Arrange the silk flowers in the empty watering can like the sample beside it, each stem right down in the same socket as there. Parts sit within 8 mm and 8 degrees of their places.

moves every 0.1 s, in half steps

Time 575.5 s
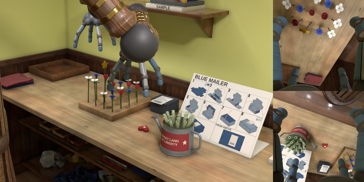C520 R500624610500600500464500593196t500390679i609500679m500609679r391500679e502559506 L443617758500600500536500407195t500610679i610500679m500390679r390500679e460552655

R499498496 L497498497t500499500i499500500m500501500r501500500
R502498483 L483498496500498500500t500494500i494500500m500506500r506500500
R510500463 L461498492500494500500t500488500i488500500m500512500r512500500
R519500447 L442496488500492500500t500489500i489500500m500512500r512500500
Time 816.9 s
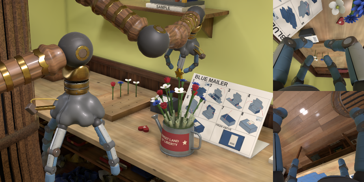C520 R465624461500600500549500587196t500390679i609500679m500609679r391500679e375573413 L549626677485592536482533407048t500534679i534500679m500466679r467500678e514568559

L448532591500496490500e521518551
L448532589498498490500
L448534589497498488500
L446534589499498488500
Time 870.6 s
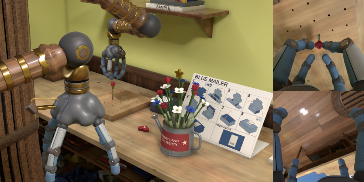C520 R466624462500600500549500587196t500390679i609500679m500609679r391500679e375573413 L468662757499600497472497404036t500528679i528500679m500472679r472500679e514574667

hold
hold
hold
hold
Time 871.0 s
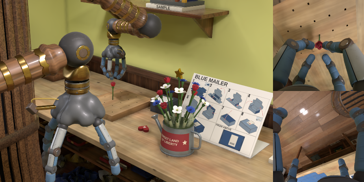C520 R466624462500600500549500587196t500390679i609500679m500609679r391500679e375573413 L468662757499600498472498404036t500528679i528500679m500472679r472500679e514574667

hold
hold
hold
L496512499
L496528499
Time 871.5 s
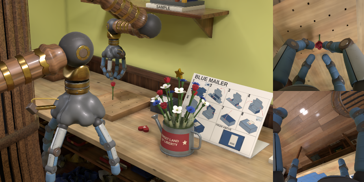C520 R466624462500600500549500587196t500390679i609500679m500609679r391500679e375573413 L468663757499600498472498404036t500528679i528500679m500472679r472500679e513575666

L495544497
L495552497t500497500i497500500m500503500r503500500e489518494
L495556495t500498499i497500499m500503499r503500499e489518494
L496554493t500495498i492500497m500508497r507500497e488520492
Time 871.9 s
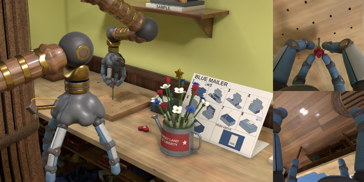C520 R466624462500600500549500587196t500390679i609500679m500609679r391500679e375572413 L468674756499600498472498404032t500526679i526500679m500474679r474500679e510579666

L496544493t500496500i496500500m500504500r504500500e490518492
L497532495t500491501i492500501m500508501r508500501
L495518497t500499500i499500500m500501500r501500500
Lt500495497i492500496m500508496r508500496
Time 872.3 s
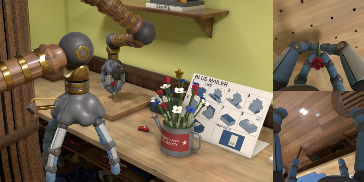C520 R466624462500600500549500587196t500390679i609500679m500609679r391500679e375573413 L468682755499600498472498404018t500519679i519500679m500481679r480500679e508582666

Lt500497500i497500500m500504500r503500500
Lt500498500i499500500m500501500r501500500
Lt500497499i496500498m500504498r503500498
Lt500498501i498500501m500502501r501500501
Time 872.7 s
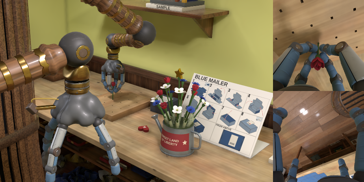C520 R466624462500600500549500587196t500390679i609500679m500609679r391500679e375573413 L468682755499600498472498404012t500516677i516500677m500485677r484500677e508582666

Lm500501502
L498498498t500498501i500500502m500500502
Lt500495500i496500501m500504501r503500501
Lt500495500i495500500m500505500r504500500
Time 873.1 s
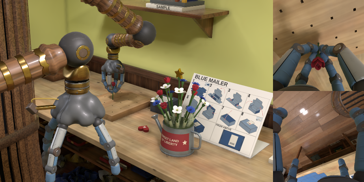C520 R466624462500600500549500587196t500390679i609500679m500609679r391500679e375573413 L468682755499600498472498404007t500513679i514500679m500486679r484500679e508582665

Lt500495500i495500500m500505500r505500500
Lt500494499i493500499m500507499r506500499
Lt500499499m500502499r506500499
Lr507500499
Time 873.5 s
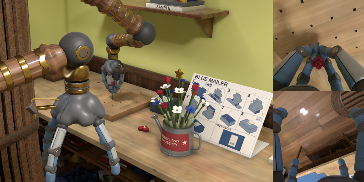C520 R466624462500600500549500587196t500390679i609500679m500609679r391500679e375573413 L468682755499600498472498404002t500510680i511500681m500488681r488500680e508582665

Lt500495498i495500497m500507496r504500497
Lt500491496i491500494m500512494r508500494
Lt500489495i486500492m500516492r512500492
Lt500490494m500516491r513500492
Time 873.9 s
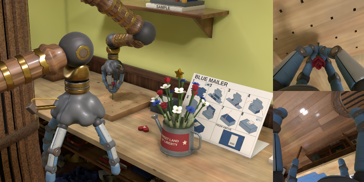C520 R466624462500600500549500587196t500390679i609500679m500609679r391500679e375573413 L468682755499600498472498404000t500509679i509500680m500489680r489500679e508582665

L498490500t500493496i491500495m500512494r509500495
L498480500m500511494
L498468500
L498458498
